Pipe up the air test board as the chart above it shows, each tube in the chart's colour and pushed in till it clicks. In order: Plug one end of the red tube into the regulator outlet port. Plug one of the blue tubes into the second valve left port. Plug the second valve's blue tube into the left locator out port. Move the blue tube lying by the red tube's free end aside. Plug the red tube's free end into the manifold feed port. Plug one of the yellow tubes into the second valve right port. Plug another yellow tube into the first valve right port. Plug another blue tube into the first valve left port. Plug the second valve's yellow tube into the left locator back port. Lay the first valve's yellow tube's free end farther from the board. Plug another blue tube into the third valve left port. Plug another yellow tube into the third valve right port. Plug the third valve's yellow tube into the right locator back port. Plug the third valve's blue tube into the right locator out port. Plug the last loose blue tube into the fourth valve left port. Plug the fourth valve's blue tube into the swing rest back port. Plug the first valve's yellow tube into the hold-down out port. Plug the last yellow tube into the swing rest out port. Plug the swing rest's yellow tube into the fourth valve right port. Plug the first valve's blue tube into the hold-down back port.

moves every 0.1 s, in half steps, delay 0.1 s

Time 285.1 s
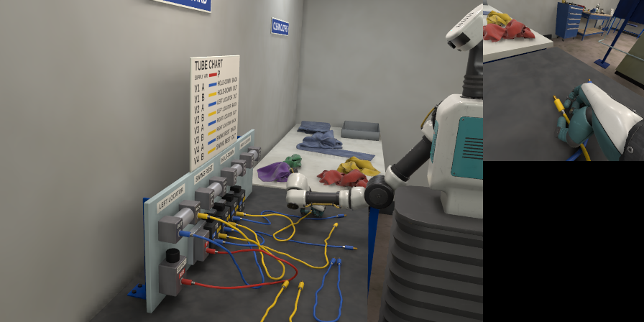C515 R577670662492590544598500519010t518529607i518565608m506544574r490540566l479539560e622619593

R495496496t500505500i501495500
hold
R497496497i500495500
Ri500495500
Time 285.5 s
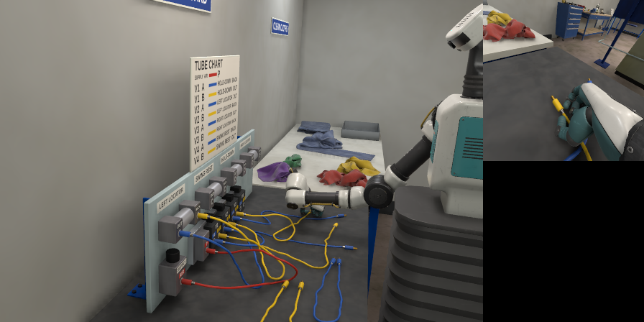C515 R576670662492590544598500519004t518533607i518561608m506544574r490540566l479539560e621618593

Rt500502499i500500499
Rt500502499i500501499
Rt500503500
Rt500503500
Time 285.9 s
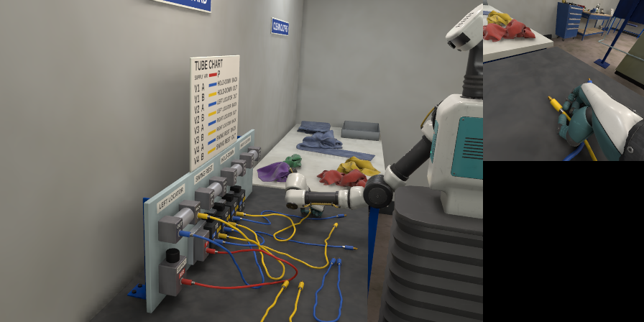C515 R576670662492590544598500519002t518535607i518560607m506544574r490540566l479539560e621618593

Rt500503500
Rt500503499
hold
hold
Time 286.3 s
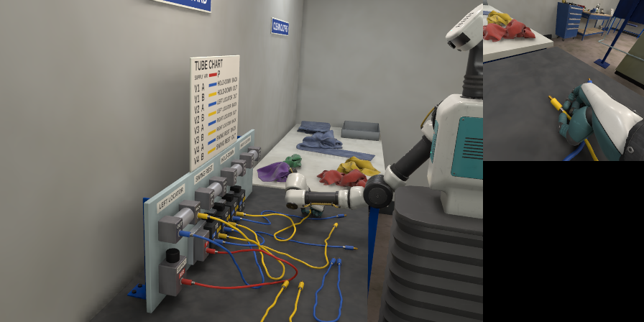C515 R576670662492590544598500519000t518538607i518561608m506544574r490540566l479539560e621618593

hold
hold
Rt500499499i500498499
Rt501507495i502490496m500500498r500500498l500500498
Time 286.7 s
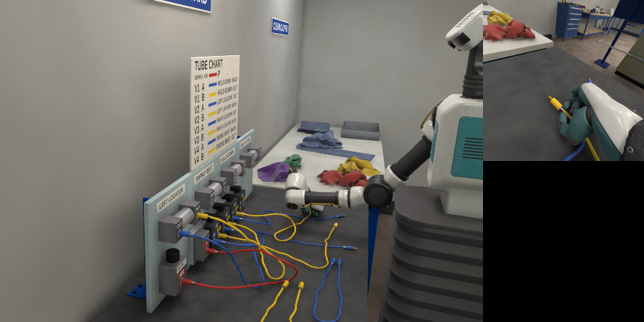C515 R576670662492590544598500519000t518538606i518561608m506544574r490540566l479539560e621618593

Rt502516489i504483490m500500497r500500497l500500497
Rt503522484i505479485m500500497r500500497l501500497
Rt503518489i504484490m500500497r500500497l501501497
R501488498t502513493i502488494m500500497r500500497
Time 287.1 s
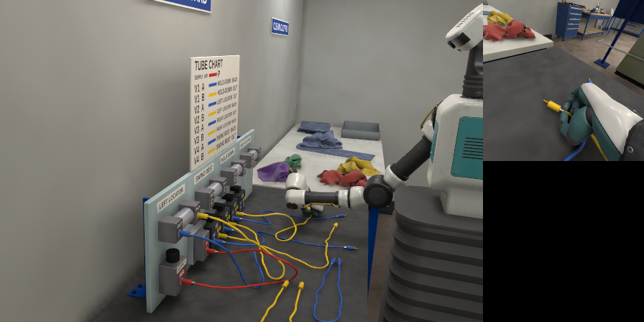C515 R576670662492590544598500519000t517541604i519556605m506544571r490540563l479539557e621618593

R502478496t502511494i502489495m500500497r500500497l500500498
R503464497t502513493i502488493m500500497r500500497l500500498
R503454499t501514492i500487492m500500497l500500498
R501458498t501514491i500486491m500500497r500501497l500501498
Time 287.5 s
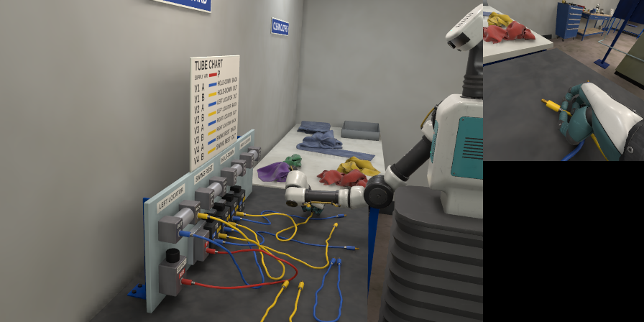C515 R576665662492590544598500519000t518541605i521556607m506544567r490540560l479540554e622619593

R501472498t502515491m500500497l500501498
Ri502485491m500500497
R501494498t503516490m500501498r499501499l500501499
Ri503484490l500501499
